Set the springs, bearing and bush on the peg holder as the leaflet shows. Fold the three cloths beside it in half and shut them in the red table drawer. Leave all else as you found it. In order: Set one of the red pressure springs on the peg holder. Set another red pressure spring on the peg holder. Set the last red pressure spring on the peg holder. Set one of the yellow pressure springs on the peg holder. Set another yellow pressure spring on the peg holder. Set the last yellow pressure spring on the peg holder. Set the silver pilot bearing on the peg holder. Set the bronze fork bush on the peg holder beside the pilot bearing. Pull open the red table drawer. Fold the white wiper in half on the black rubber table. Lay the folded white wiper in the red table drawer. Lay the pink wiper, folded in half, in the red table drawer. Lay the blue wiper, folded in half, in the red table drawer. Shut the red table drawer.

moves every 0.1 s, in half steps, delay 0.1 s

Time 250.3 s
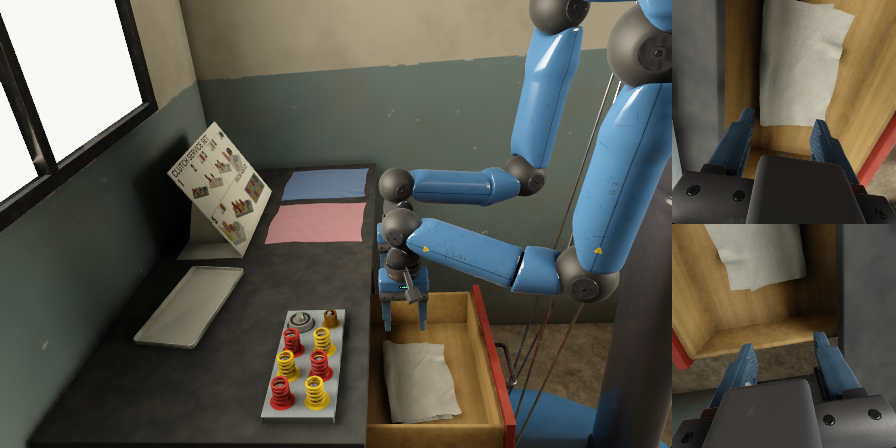C529 R520671507500600500400500508060e596625530 L517673464500600500600500492059e590625430

R485486509 L480476502
R492490505 L490486501
R498494502 L496494500
L498498500
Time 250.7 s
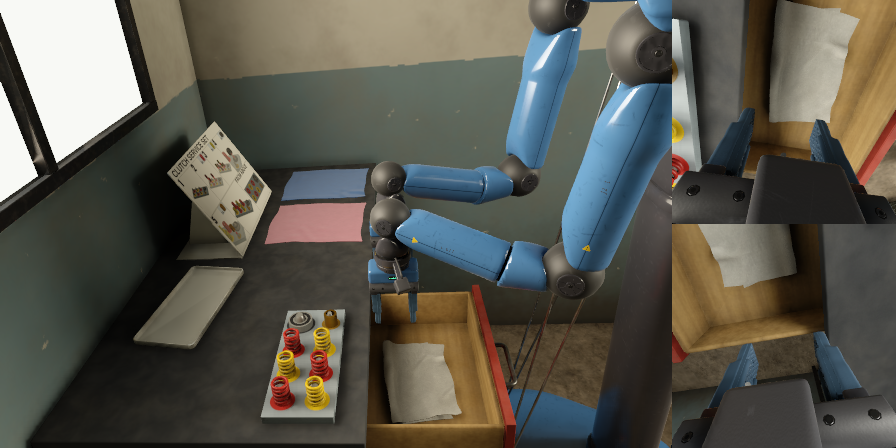C529 R517668509500600500400500508060e593624529 L514669465500600500600500492059e585624432

R500500500
hold
hold
B501495500
B502487500
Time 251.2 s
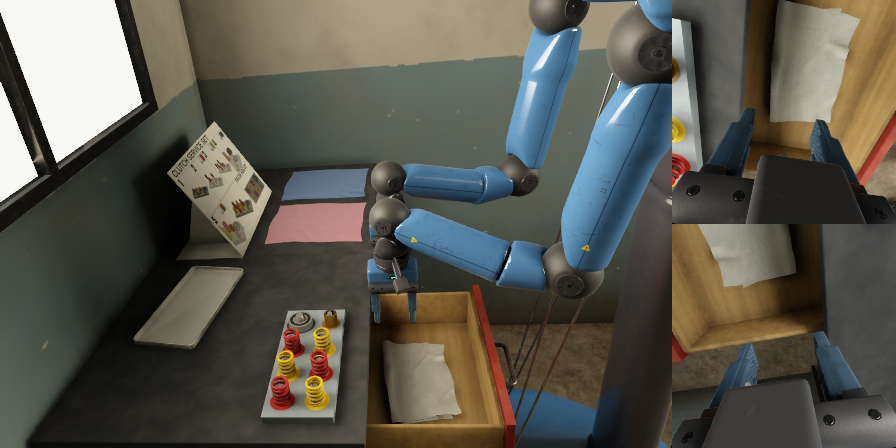C529 R517668509500600500400500508060e593624529 L513669465500600500600500492059e585624432

B504478500
B506469500
B508460500
B509453500
